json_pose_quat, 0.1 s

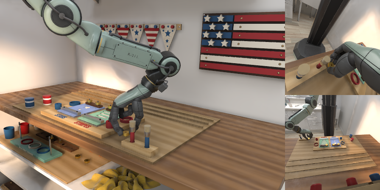R 519 -79 51, -3 1 -100, -86 52 3, 18, tips 20 38 148, 31 75 149, 8 76 150, -13 50 69. Base. Camera 192 -825 380, 45 86 -24, 89 -45 2
{"arm": {"position": [0.519, -0.079, 0.051], "rotation": [0.008, 0.492, -0.871, -0.013], "gripper": 0.018, "thumb": [0.020, 0.038, 0.148], "index": [0.031, 0.075, 0.149], "middle": [0.008, 0.076, 0.150], "ring": [-0.013, 0.050, 0.069]}, "base": [0.000, 0.000, 0.000]}

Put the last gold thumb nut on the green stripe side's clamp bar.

{"arm": {"position": [0.519, -0.079, 0.052], "rotation": [0.009, 0.492, -0.871, -0.013], "gripper": 0.003, "thumb": [0.020, 0.045, 0.147], "index": [0.030, 0.072, 0.149], "middle": [0.008, 0.072, 0.148], "ring": [-0.013, 0.050, 0.068]}}
